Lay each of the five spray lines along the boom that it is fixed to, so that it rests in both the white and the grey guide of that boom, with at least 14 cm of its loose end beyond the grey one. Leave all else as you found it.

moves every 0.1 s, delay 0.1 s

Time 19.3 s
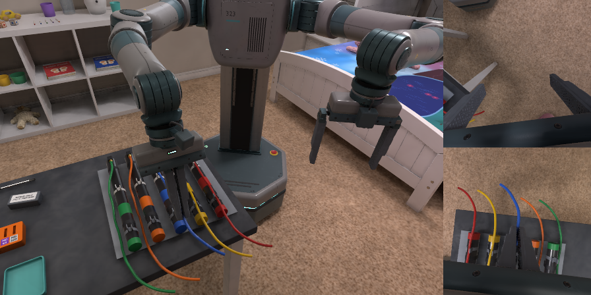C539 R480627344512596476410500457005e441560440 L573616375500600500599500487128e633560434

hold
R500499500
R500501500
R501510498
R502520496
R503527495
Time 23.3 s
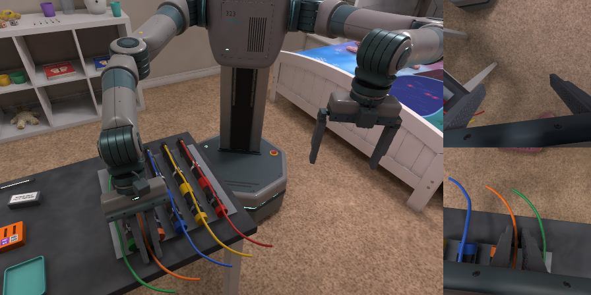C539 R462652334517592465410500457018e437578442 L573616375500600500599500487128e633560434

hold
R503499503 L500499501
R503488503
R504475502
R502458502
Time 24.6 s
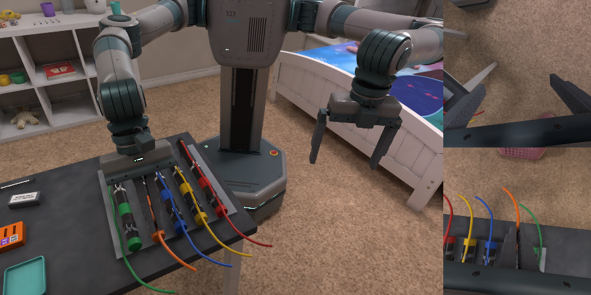C539 R467628336517592465410500457005e433563442 L573616375500600500599500487128e633560434

hold
hold
R503510498
R504521496
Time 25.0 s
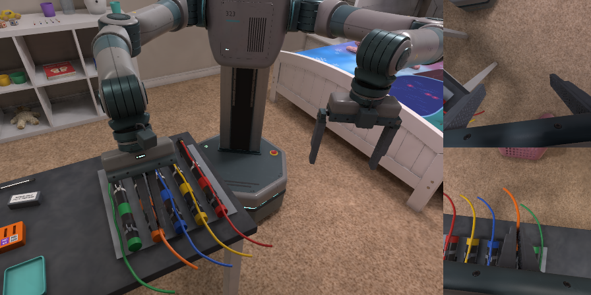C539 R468626337517592466410501457005e433563443 L573616375500600500599500487128e633560434

R504529495
R503530496
R503528497 L500499501
R502526498
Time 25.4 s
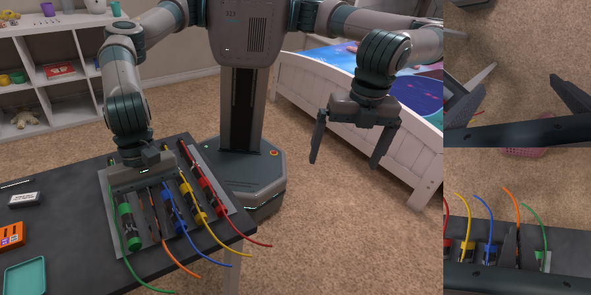C539 R469634336517593466410501457005e436567441 L573616375500600500599500487128e633560434

R502523499
R501522500
R501515500
R501508500
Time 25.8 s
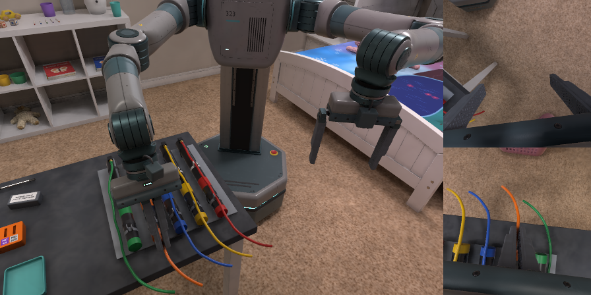C539 R469642335517593466410501457005e438572441 L573616375500600500599500487128e633560434

hold
hold
hold
R501500501
R500500503499500499521
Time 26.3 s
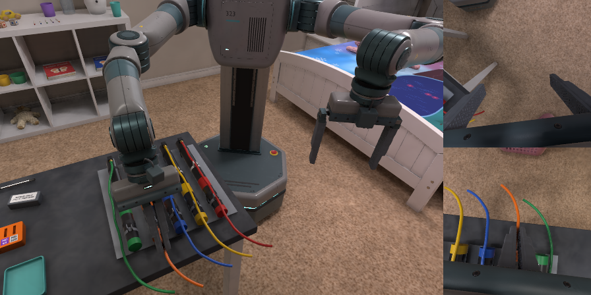C539 R469644335517593466410501457005e438573441 L573616375500600500599500487128e633560434

hold
hold
hold
R499497502499500500500
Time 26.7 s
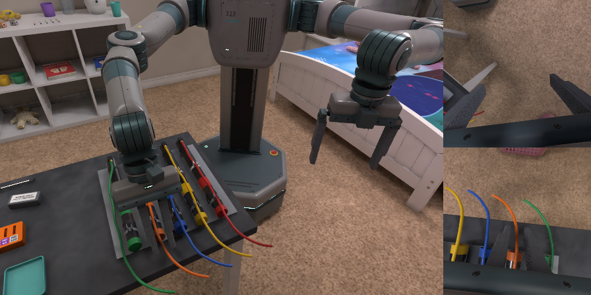C539 R469645335518592465410501457026e436573441 L573616375500600500599500487128e633560434

R497485500497500499500
R492474497495500498500e488488504
R477476490492500497500
R462487484491500496500
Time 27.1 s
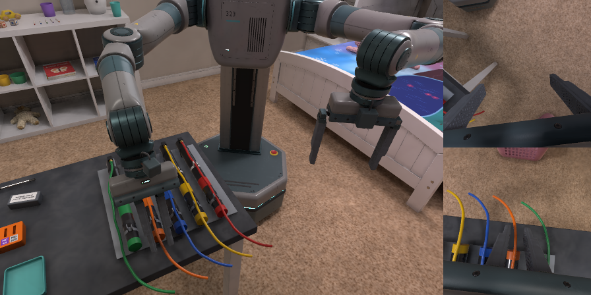C539 R469641335518591463410500457026e434572442 L573616375500600500599500487128e633560434

R454505481491500496500
R455518482492500496500
R468529488
R481534495
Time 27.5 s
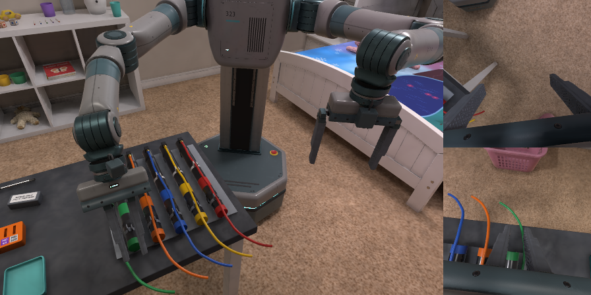C539 R454642328523586454410500456026e429574444 L573616375500600500599500487128e633560434

R492530500
R497521502499500500500
R499512502
hold
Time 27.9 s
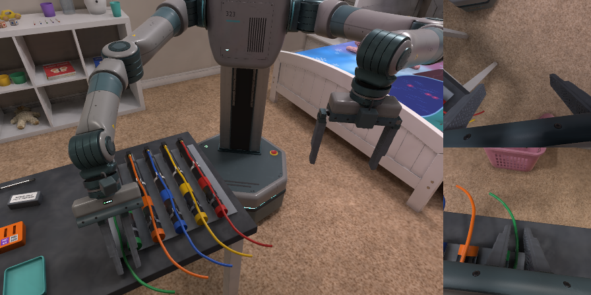C539 R451651327523585453410500456026e431581444 L573616375500600500599500487128e633560434

hold
hold
hold
R500500503500500500474
hold
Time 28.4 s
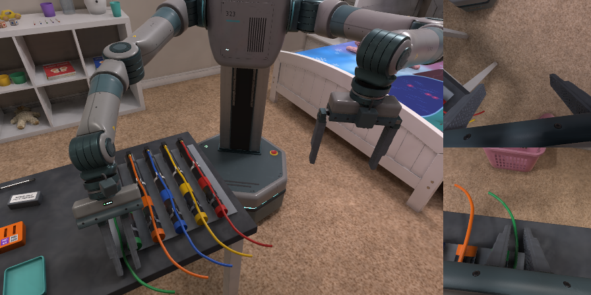C539 R451652327523585452410500456026e431582444 L573616375500600500599500487128e633560434

hold
hold
R502494503
R502482503
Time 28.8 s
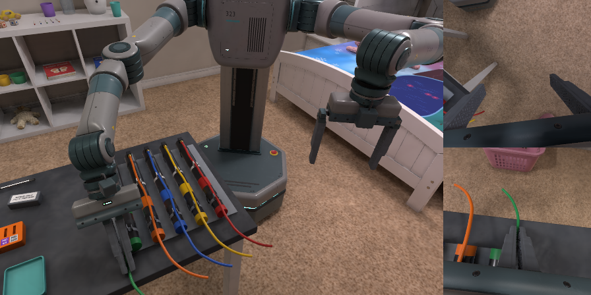C539 R450652327523585452410500456005e431582444 L573616375500600500599500487128e633560434

R502466502
R502452502
R504447503
R507448504
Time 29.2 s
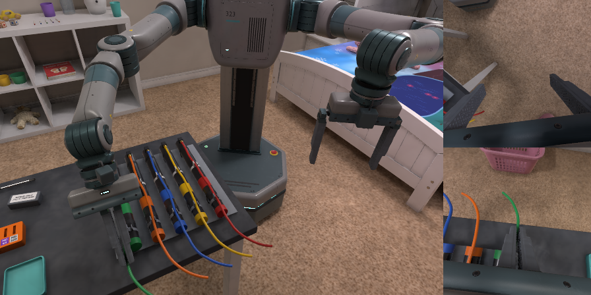C539 R451641327523585452410500456005e429577444 L573616375500600500599500487128e633560434

R511456506
R515466508
R515478508
R510488506
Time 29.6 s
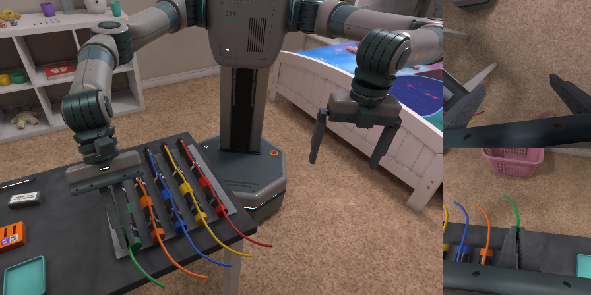C539 R455628328523585453410500456005e426569445 L573616375500600500599500487128e633560434

hold
hold
hold
R502510499
R503521496
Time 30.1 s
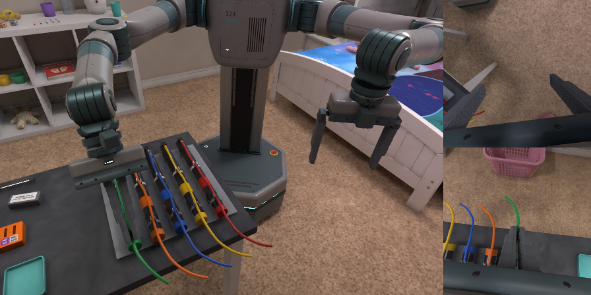C539 R456626329523585453410500456005e425567445 L573616375500600500599500487128e633560434

R504530495
R503531496
R503528498
R502525499
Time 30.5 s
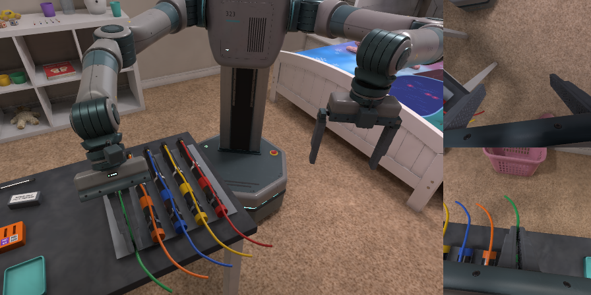C539 R457634328523585453410501456005e428571444 L573616375500600500599500487128e633560434

R502524499
R501522499
R501515500
hold
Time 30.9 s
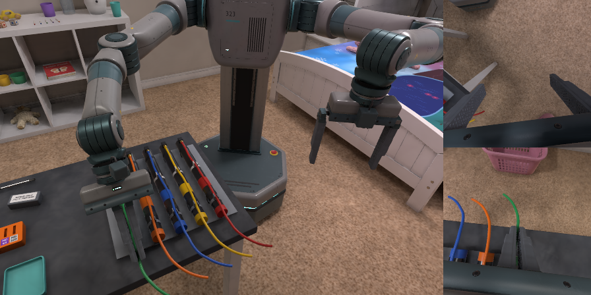C539 R457642327523585453410500456005e430576444 L573616375500600500599500487128e633560434

hold
hold
hold
R501500502
R501500503499500500521
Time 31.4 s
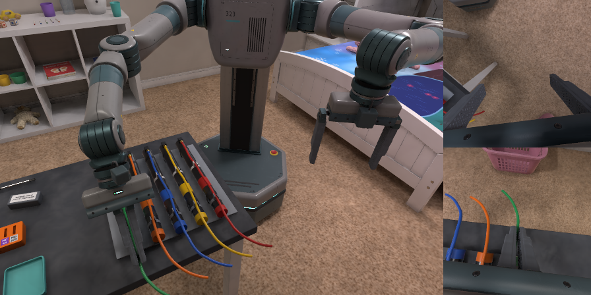C539 R457644327523585453410500456005e430577444 L573616375500600500599500487128e633560434

hold
hold
hold
R499497502
